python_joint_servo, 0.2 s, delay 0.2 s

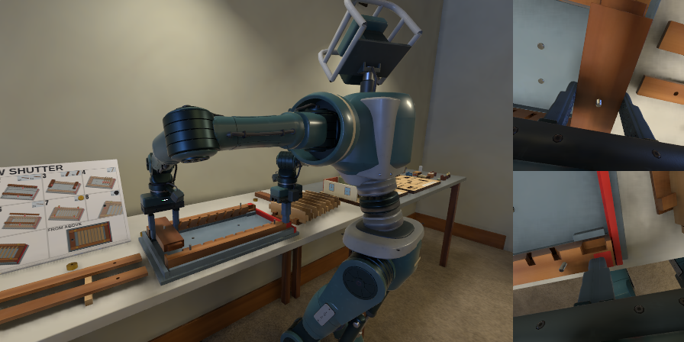R joints 67 -9 -95 105 -112 95 122, 222 120 64, 0 0 -100, -13 -99 0, 0. L joints 89 84 -106 98 -93 71 7, 394 480 75, 5 -1 -100, 14 99 0, 54. Torso joints 421. Base. Camera -281 741 388, 71 -68 -19, -69 -73 0
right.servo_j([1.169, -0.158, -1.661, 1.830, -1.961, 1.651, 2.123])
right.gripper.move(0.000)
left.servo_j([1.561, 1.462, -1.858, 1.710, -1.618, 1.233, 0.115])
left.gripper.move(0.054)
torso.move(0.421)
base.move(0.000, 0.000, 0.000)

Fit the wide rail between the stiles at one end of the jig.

right.servo_j([1.150, -0.154, -1.692, 1.808, -1.983, 1.624, 2.109])
left.servo_j([1.560, 1.453, -1.856, 1.695, -1.611, 1.234, 0.109])
left.gripper.move(0.045)
torso.move(0.419)
